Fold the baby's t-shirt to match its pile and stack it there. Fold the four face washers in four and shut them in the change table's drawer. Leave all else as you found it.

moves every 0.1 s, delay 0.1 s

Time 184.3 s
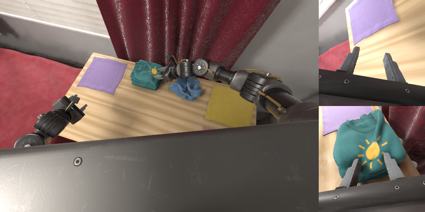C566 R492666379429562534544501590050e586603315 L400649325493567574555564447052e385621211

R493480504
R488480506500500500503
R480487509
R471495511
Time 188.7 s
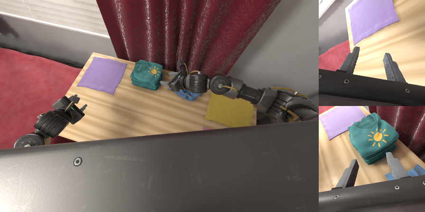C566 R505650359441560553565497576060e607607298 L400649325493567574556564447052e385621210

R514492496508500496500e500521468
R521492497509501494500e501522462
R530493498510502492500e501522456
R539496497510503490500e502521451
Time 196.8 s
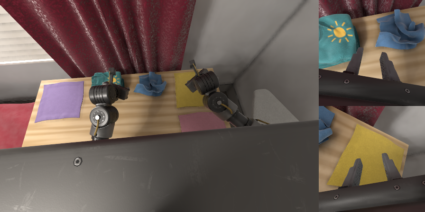C566 R541651359500578563574458553043e594627273 L452652345511579561595510470037e435636240

L513509496495497495500e499500502
L509508496496497497500e502500501
L507506496497498498500e503500500
L506504496498499498500e502500500
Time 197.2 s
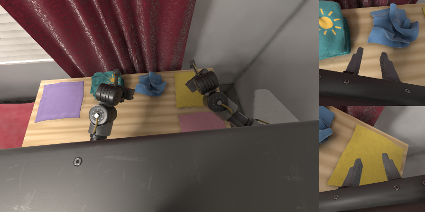C566 R541651359500578563574458553043e595627273 L457655343513582556597502474037e433636241

hold
hold
hold
hold
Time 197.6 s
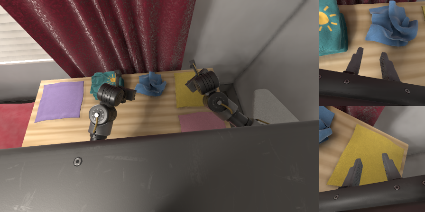C566 R541651359500578563574458553043e594627273 L459656342514583554597500475037e433636242

hold
R487500507498504503496 L501502502498500501497
R473501514495508506491 L500504505497500501500
R465502519494511507500 L499506508496500501500
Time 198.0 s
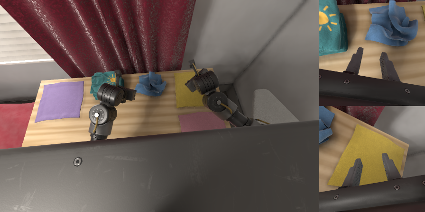C566 R539651360500578562575459552043e592627275 L459657343514583554597500475037e433636243

R466504519493511507495 L499507508496500501493
R469504518494511507500 L500507507496500501500
R471505515494511507496 L501506506496500501496
R473505514494511507500 L502506506496500501500
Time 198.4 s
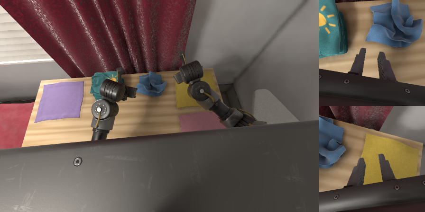C566 R526652366501584555586472543029e577627284 L459659345512586549597500475027e435636246

R474507514494511508496 L502507507495500501497
R475508515494511508500 L501509508495500501500
R476508515494511507496 L500509508496500501497
R478508514494511507500 L500510507496500501500
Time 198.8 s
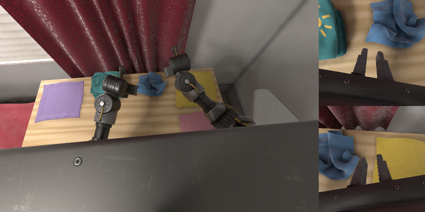C566 R515655373500588547594484530021e561626289 L459662349511589543597500475020e437635252

R480509512494511507495 L501509507496500501496
R483509511495511507500 L502509508496500501500
R484511510495510507500 L502510508496500501500
R484513510497507505500 L502511509
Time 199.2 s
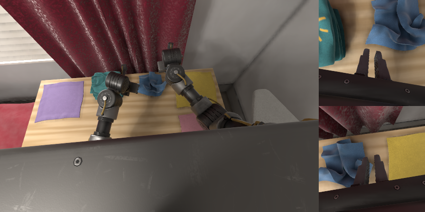C566 R507659378498592540599496516012e547623293 L460666352510592538597500475013e437634257

R485515511 L502512510
R487519511 L502513512
R488522510 L503514512
R488524509 L503514511e502497508
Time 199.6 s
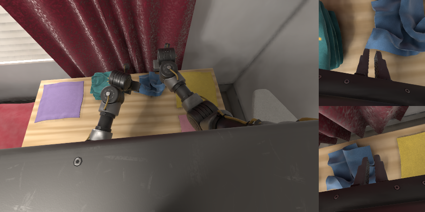C566 R501665382496593537600500510012e538620295 L460671356510593536597500475013e437632261

R490524508e490492507 L503514510
R493522506e496494507 L502514507
R496520504500500500500e500496507 L501513505
R498517501 L500512503
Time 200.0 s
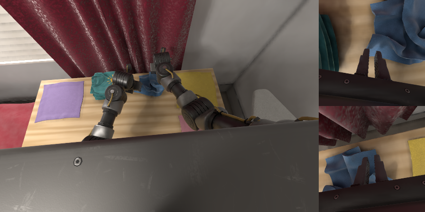C566 R497675386496593537600500510012e533617297 L462678360510593536597500475013e438631265

R499516500 L500511501
R500513500 L500510500
R500512500 L500510499
R500511500 L500510500
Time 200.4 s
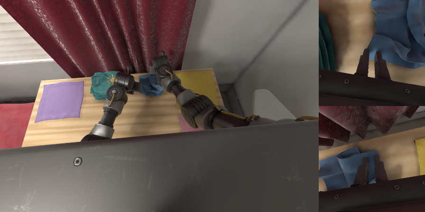C566 R496682386496593537600500510012e532616298 L462682361510593536597500475013e437631265

R500510500 L500509500
L500505500
L500503499
hold
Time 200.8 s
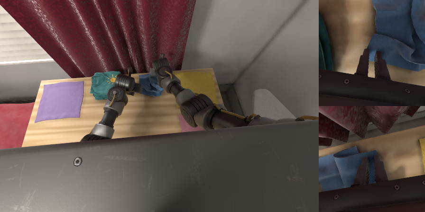C566 R496685387496593537600500510012e532615299 L461685361510593537597500475013e437631266

hold
hold
R503502499 L498503489499501500500
R505502497 L497502479499502500500
R506501495 L495502473500503501500
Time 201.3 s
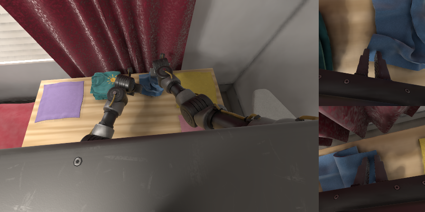C566 R496685386496593537600500510012e532616299 L461685360510593537597500475013e437632264

R506501494 L495502472500503501500
R506502494 L495502472499503500500
R506502494 L496503473499503500500
R506502493 L496502474
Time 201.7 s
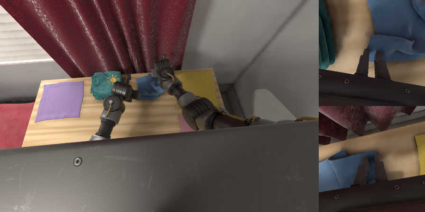C566 R498685385496593538600500510012e534618296 L460685349511593536596500471013e435635254

R506502492 L496502474499503500500
R506501491 L497502474499503500500
R506501491 L497502475499503500500
R506502491 L497502475500503501500
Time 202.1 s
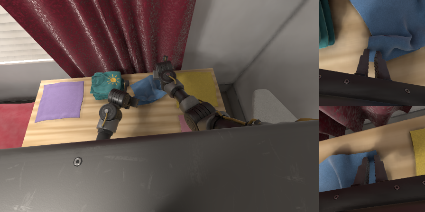C566 R500685382496593538600500510012e536621293 L458685339513593536595500467013e435636244

R505502491 L498502475500503500500
R505502490 L498502475499503500500
R505502489 L499502476499503500500
R505501490 L499502477
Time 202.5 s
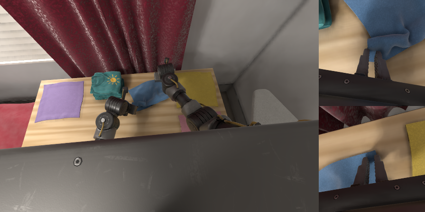C566 R502685378496593538600500510012e538624289 L458685330514592535593500464013e435637235

R505502489 L500502477500503500500
R505502489 L500502476499503500500
R505501489 L501502477499503501500
R505501488 L501502477499503501500
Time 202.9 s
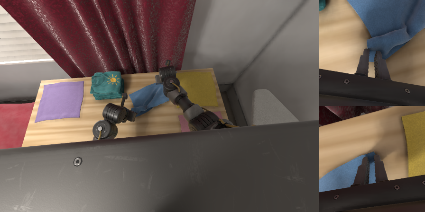C566 R504685374496593538600500510012e541626285 L458685321515592535592500460012e435636226

R504502488 L501502478
R504502487499500499500 L502502478499502500500
R504501486498500499500 L502501479499503500500
R504502485 L502501479499503501500
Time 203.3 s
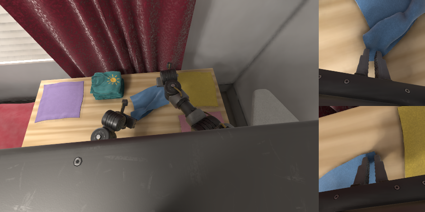C566 R505685370496593537600500510012e543628282 L458685313516593534591500457013e433635219

R504502484 L502501480498503501500
R504502483499500500500 L501502479
R504502482 L502501479499502500500
R505502482498500500500 L502501479499503500500
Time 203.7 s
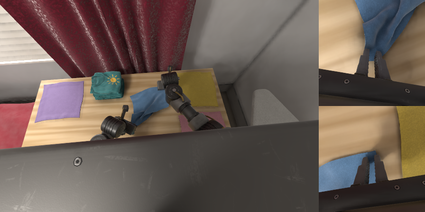C566 R507685364496593536600500510012e547630277 L459685305516593532589500454013e432634212

R504502482 L502501480499503500500
R503502481 L502501481499503501500
R503502482 L501501482
R502502487 L500502488499502500500
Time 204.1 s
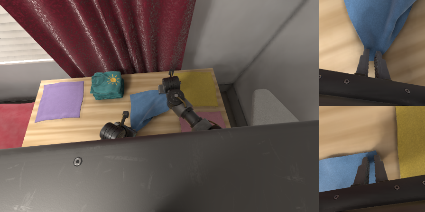C566 R508685357496594535600500510012e550632273 L460685297517594531587500451013e428632206

L500501495499501500500
L501501499
hold
hold
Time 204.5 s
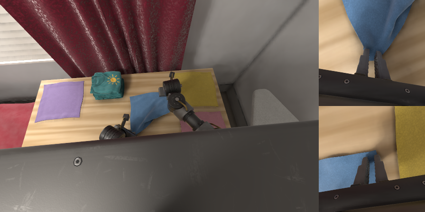C566 R508685354496594535600500510012e552633271 L460685294517594530586500450013e426632204

R501501500499500499500
R501499500 L500498500
R501492500 L500492502
R501486500 L500486505
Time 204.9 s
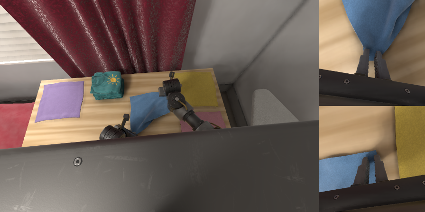C566 R509685354497594534600500510012e552633271 L460685294517594530586500449013e427632204

R500484500 L500485507
R500488500500497500503 L499487508500501501503
R500493500499491498500 L498491510500505504500
R500496500498485495506 L497493514500509507505
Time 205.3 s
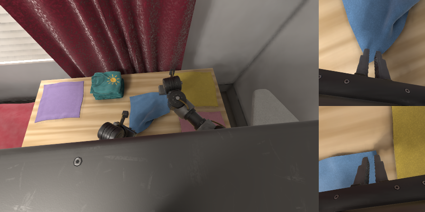C566 R509680354497594534599500511012e554633273 L460680296517594529586500449013e436632205

R499497499498482494500 L496495518499511508500
R499497499498482494503 L496496522499511507503
R501498499498483494500 L498496524499511507500
R502498499498482494503 L498496526500511508503
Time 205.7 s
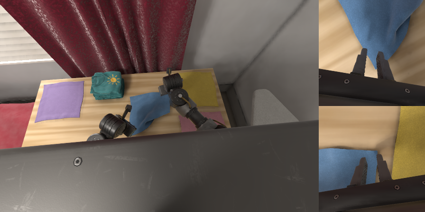C566 R509678353496595531594493533021e555633274 L459677303512596527578508438021e434635214

R501499499498482495500 L496497527500511508500
R499498499498482495503 L494497528500511508503
R498499499498483494500 L495498527499511508500
R499499499498482494500 L496498526499511508500
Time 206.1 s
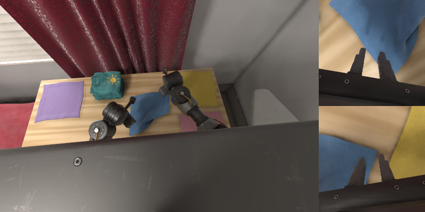C566 R509677353496596527582487556027e555632274 L457676314505597525566516427027e432637228

R501500499498482495500 L497499525499511508500
R500500500498482496500 L498499524499510507500
R499500499496483496500 L497500522497510504500
R499500500494483497503 L498501520494509501503
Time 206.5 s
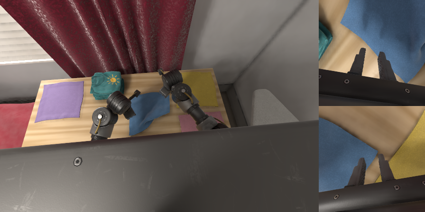C566 R509677353497597524564484575027e553632275 L455675324498597523552521417027e430636241

R499501501493483498500 L499502519493508499500
R500503501493483498500 L500502519492508500500
R500503501493484498500 L500503519493508500500
R499503502493484498500 L500504519493508500500
